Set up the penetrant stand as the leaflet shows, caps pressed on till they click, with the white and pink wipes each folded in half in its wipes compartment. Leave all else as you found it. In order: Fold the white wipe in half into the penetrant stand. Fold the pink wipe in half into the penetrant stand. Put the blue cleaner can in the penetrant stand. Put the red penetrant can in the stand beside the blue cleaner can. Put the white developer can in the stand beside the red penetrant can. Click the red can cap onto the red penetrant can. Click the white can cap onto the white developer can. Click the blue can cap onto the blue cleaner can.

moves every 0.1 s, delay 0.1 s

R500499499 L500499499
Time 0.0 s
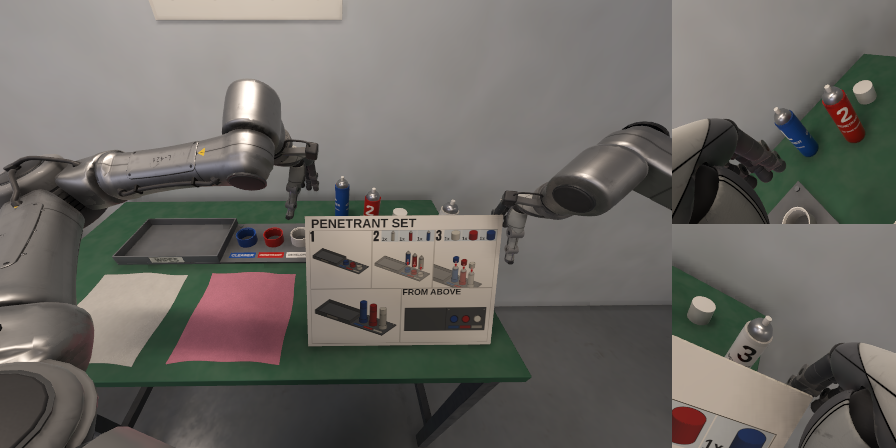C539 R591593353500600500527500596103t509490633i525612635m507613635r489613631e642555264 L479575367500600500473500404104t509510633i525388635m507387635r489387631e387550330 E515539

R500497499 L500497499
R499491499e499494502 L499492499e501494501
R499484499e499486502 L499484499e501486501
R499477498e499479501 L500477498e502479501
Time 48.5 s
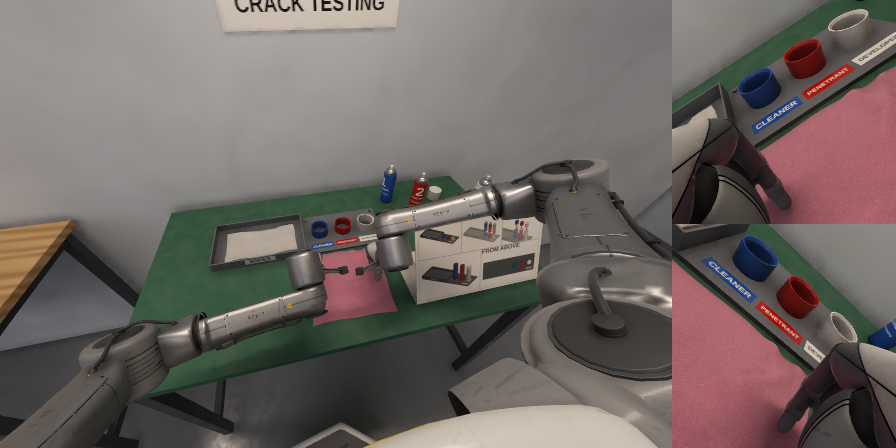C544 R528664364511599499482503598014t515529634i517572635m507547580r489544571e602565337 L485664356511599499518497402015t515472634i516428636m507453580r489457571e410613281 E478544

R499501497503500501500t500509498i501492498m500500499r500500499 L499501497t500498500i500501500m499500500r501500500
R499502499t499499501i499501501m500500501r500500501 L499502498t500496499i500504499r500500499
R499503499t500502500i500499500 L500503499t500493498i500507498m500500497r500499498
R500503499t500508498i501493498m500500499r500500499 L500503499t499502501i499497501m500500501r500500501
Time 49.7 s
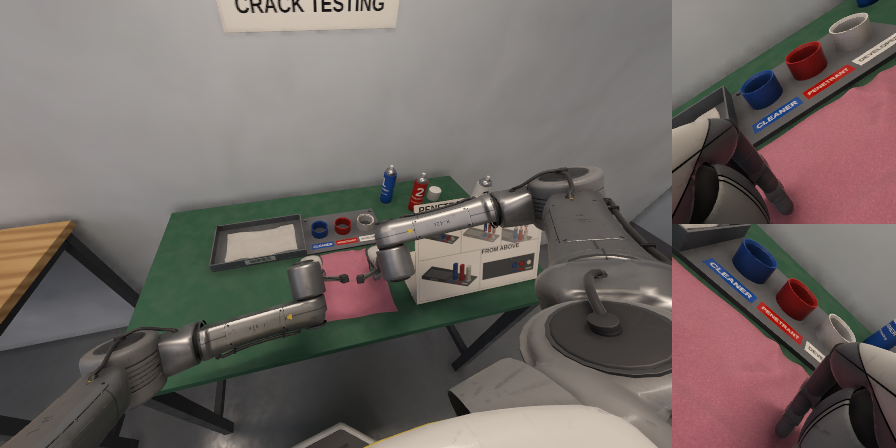C544 R528666364509599504482498598003t516537634i517567635m507547580r489544571e602568337 L485667356510599504518502402005t516465634i517434635m506453580r490457571e410615280 E478544

Rt502523491i504478491 Lt502478492i503520492m500500496r500500497
Rt501517494i502486495m500500496r500500497 Lt501487495i502511495m500500497r500500497
Rt501512495i502491496m500500497r500500497 L500500500t500491497i501507498m500500497r500500497
Rt500510496i501492497m500500497r500500497 Lt500494498i501504499m500500497r500500497
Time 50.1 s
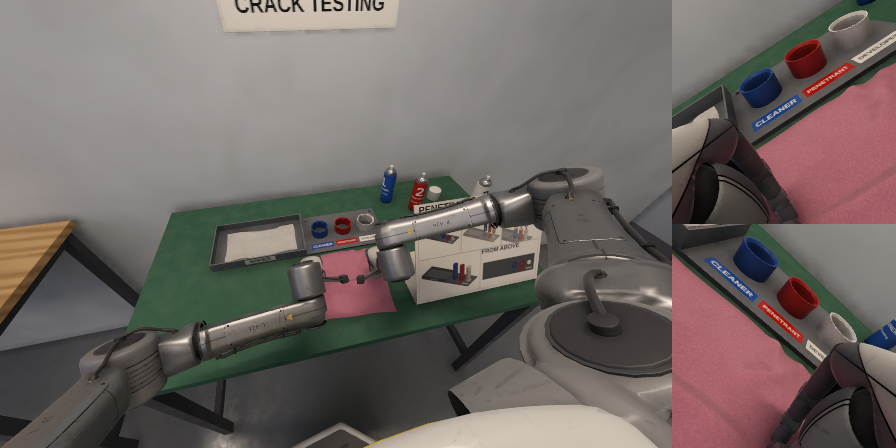C544 R529667364509599504482498598000t518545631i518556632m507547576r489544568e602569336 L485667356510599504518502402000t518456632i519445632m507453576r490457567e410615280 E478544

Rt498490503i498509503m500500502r500500504 Lt499496499i500502500m500500497r500500497
Lt500498500i499500500m500500497r500499497
Rt498489503 Lt499500501i499498501m500500497r500499497
Rt498490503i499505502m500500502 Lt499502501i499497501
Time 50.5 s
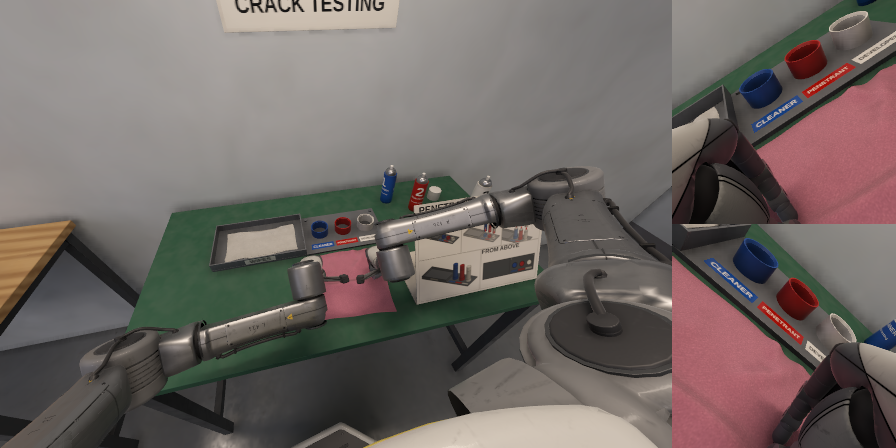C544 R528667364509599504482498598000t517542633i517562634m507547577r489543571e602569336 L485667356510599504518502402000t518457632i518444633m507453572r490456563e410615280 E478544

Rt498490502m500500502 Lm500500499r499499500
Rt498490502i499503501m500500502 Lt499503501i499498501m500500502r500500502
Rt498490502m500500502 Li499498501m500500503r500500504
Ri499503501 Lt499504501i499497501m500500504r500501504
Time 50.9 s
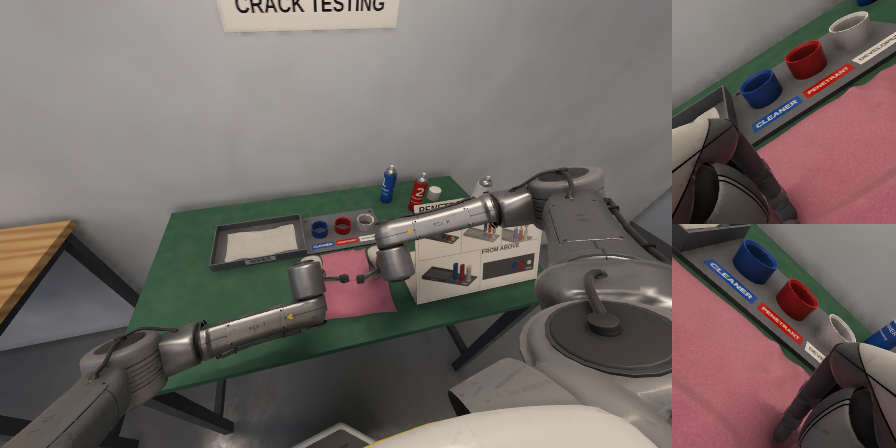C544 R528666364509599504482498598001t517538634i517564635m507547579r489544571e602568337 L485667356510599504518502402000t517457633i518442634m507453572r489455564e410615280 E478544

Rt498491502 Lm500500504r500500504
hold
R501500498t498487502i499507501 L500499498t499505501i499496501m500500502r500500502
R501497498t497483501i499511500 L500496498t498508502i499492502m500500502r500501502
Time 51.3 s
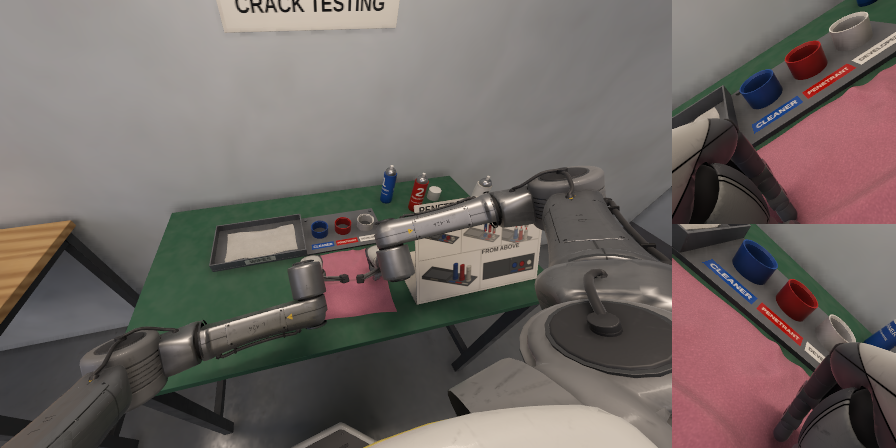C544 R528666364509599504482498598004t516536634i517566636m507547580r489544571e602568337 L485667356510599504518502402000t517458633i518441634m507453576r489456568e410615280 E478544

R501493495499500499500t497483500 L500492496t498511501i499488501m500500502r500501503
R501489491498500499500t499491499i500503499 L501488492498500500500t498510501i499489500m500500502
R502488483495501499500t500504499 L502488484495500499500t499507500m500500502
R504490473492501499500t501508500i500498500 L504491475492501498500e496497501
